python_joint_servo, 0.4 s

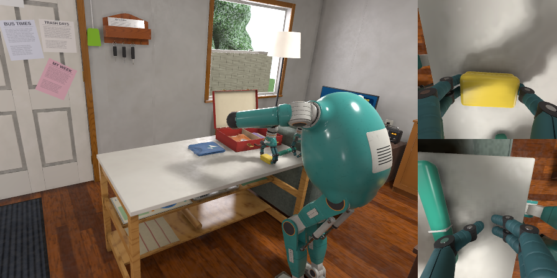R joints 89 59 -88 134 66 -76 -87, 318 -138 22, -1 0 -100, -100 -10 1, 12, tips 0 -15 145, 12 15 146, -12 15 146. L joints 85 50 -79 125 -113 83 93, 355 93 23, 0 0 -100, 100 -2 0, 88, tips 0 56 146, 12 -49 147, -12 -49 147. Torso joints 407. Base. Camera -691 1252 684, 78 -53 -34, -54 -84 6
right.servo_j([1.552, 1.036, -1.544, 2.343, 1.146, -1.330, -1.521])
right.gripper.move(0.012)
right.move_thumb(0.000, -0.015, 0.145)
right.move_index(0.012, 0.015, 0.146)
right.move_middle(-0.012, 0.015, 0.146)
left.servo_j([1.484, 0.879, -1.374, 2.176, -1.966, 1.454, 1.620])
left.gripper.move(0.088)
left.move_thumb(0.000, 0.056, 0.146)
left.move_index(0.012, -0.049, 0.147)
left.move_middle(-0.012, -0.049, 0.147)
torso.move(0.407)
base.move(0.000, 0.000, 0.000)

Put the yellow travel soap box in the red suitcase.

right.servo_j([1.558, 1.039, -1.540, 2.348, 1.154, -1.333, -1.520])
right.gripper.move(0.029)
right.move_thumb(0.000, -0.027, 0.145)
right.move_index(0.012, 0.025, 0.147)
right.move_middle(-0.012, 0.026, 0.146)
left.servo_j([1.484, 0.879, -1.375, 2.177, -1.968, 1.454, 1.621])
left.gripper.move(0.073)
left.move_thumb(0.000, 0.039, 0.146)
left.move_index(0.012, -0.034, 0.146)
left.move_middle(-0.012, -0.033, 0.146)
